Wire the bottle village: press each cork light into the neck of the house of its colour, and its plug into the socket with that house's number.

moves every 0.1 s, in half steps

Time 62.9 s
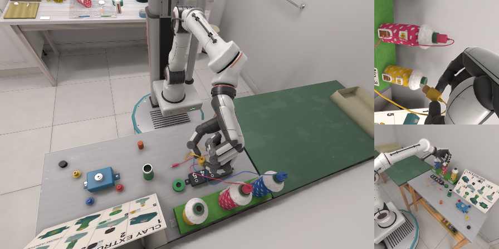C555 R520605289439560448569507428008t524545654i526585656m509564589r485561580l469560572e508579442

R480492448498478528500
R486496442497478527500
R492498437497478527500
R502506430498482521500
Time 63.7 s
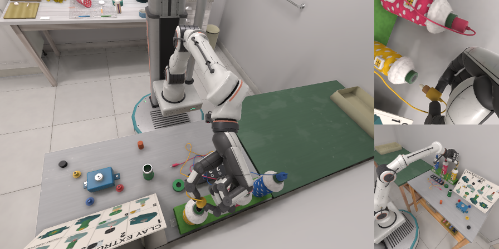C555 R520607261439542433579528445008t524545654i526585656m509564589r485561580l469560572e512588419

Ri501492496
Ri501491496
Rt501506498i501493497r500501499
Rt501504499i501495498
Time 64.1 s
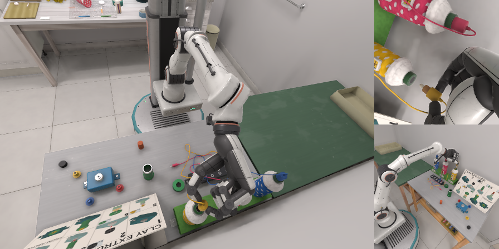C555 R520607261439541433579527445008t524545654i525585656m509564589r485561580l469560572e512588418

R498502501498500501500t501506499i501494498
R500510503499500506500t501509497i502491496m500499501r500500501
R502516503500500510500m500499500r500499500
R502516503t501510497
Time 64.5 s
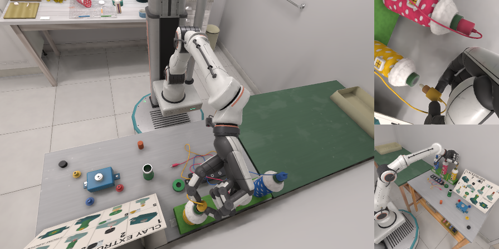C555 R520609261437539432578530445008t525545654i526585657m509564590r486561580l469560572e512588419

R500514503500500503500r500500499
R497512502
R500516503
R500518503
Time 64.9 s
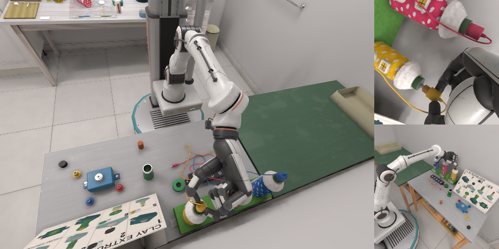C555 R521613261437538432578531445008t525545655i526585657m509563589r486561579l469560572e512587420

R498516501
R498516501
R498520501t501510496i501489495m500501500
R498518501t502512495i502488494
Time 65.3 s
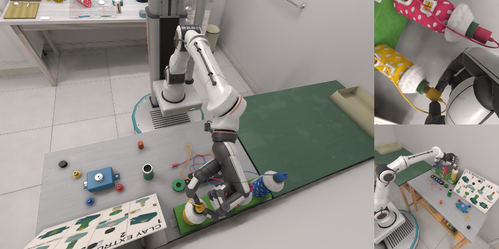C555 R521616261437538432578531445008t524545655i525585657m509564589r486561579l469560572e512587420

R498518501t502514494i502486493
R498524501t503516493i503484492
R497528500t503518493i503483492
R497524500t504520491i504481490
